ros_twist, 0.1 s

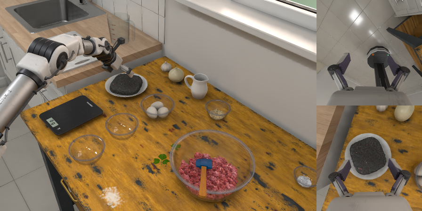R 822 -461 106, 53 -26 -81, -44 -90 0, 96. L 680 247 167, 0 0 -100, 0 -100 0, 96. Camera -346 -763 855, 78 9 -62, 12 -99 0

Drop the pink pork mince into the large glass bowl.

right_twist: {linear: {x: 0.022, y: 0.002, z: -0.044}, angular: {x: 0.00, y: 0.00, z: 0.00}}
right_gripper: {position: 0.096}
left_twist: {linear: {x: 0.000, y: 0.000, z: 0.000}, angular: {x: 0.00, y: 0.00, z: 0.00}}
left_gripper: {position: 0.096}
